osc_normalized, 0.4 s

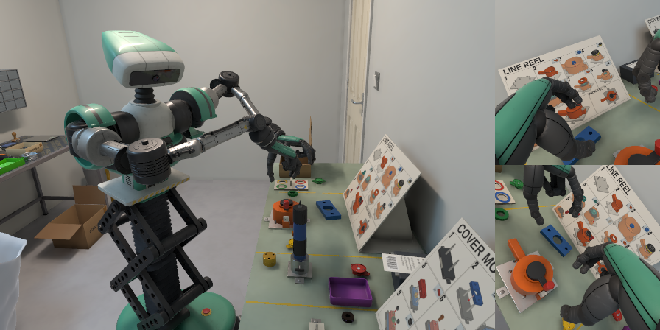R 459 202 203, -1 1 -100, 50 87 0, 60, tips 15 9 124, 24 84 125, 6 84 125, -10 40 66, -21 39 60. L 441 352 194, 49 -29 -82, -86 -32 -40, 61, tips 15 -9 124, 24 -84 125, 6 -85 126, -10 -40 66, -21 -39 59. Base. Camera 1037 -684 621, -60 73 -33, 78 62 -5

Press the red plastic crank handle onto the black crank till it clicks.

[0.000, 0.000, 0.000, 0.000, 0.000, 0.000, -0.24, 0.000, 0.000, 0.000, 0.000, 0.000, 0.000, 0.000, 0.000, 0.000, 0.000, 0.000, 0.000, 0.000, 0.000, 0.000, 0.035, 0.131, 0.068, 0.000, 0.000, 0.000, -0.27, 0.000, 0.000, 0.000, 0.000, 0.000, 0.000, 0.000, 0.000, 0.000, 0.000, 0.000, 0.000, 0.000, 0.000, 0.000, 0.000, 0.000, 0.000]
